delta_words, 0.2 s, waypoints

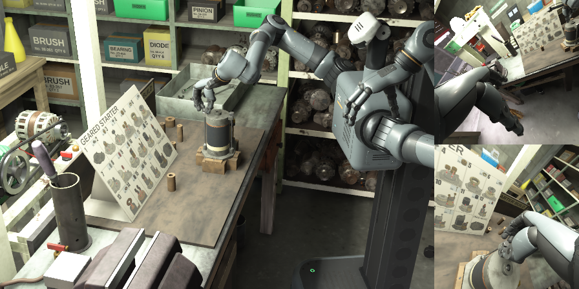R -49 821 1694, -3 100 4, -70 -5 71, 20, tips 17 29 123, 25 65 125, 6 65 124, -13 40 66. L 369 599 1197, 0 100 -1, 100 0 8, 96, tips 17 13 122, 29 -106 123, 6 -107 125, -18 -107 121. Base. Camera 1848, 0 49 87, 100 1 0

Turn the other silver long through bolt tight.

R right 1 away 2 ccw 19 open 1t500500500i500500500m500499500r500500500 L away 1 B500500500
